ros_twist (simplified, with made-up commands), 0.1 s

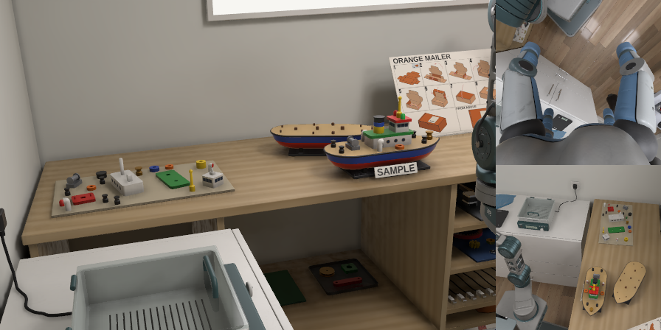R 213 322 353, 0 0 -100, 0 100 0, 160, tips 0 -93 158, 93 0 158, 0 93 158, -93 0 158. Base. Camera 852 1107 557, -9 -94 -32, -99 12 -4

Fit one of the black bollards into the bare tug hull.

twist: {linear: {x: 0.000, y: 0.000, z: 0.000}, angular: {x: 0.00, y: 0.00, z: 0.00}}
gripper: {position: 0.160}
thumb: {thumb_x: 0.000, thumb_y: 0.000, thumb_z: 0.000}
index: {index_x: 0.000, index_y: 0.000, index_z: 0.000}
middle: {middle_x: 0.000, middle_y: 0.000, middle_z: 0.000}
ring: {ring_x: 0.000, ring_y: 0.000, ring_z: 0.000}
cmd_vel: {linear: {x: 0.203, y: 0.000}, angular: {z: 0.04}}
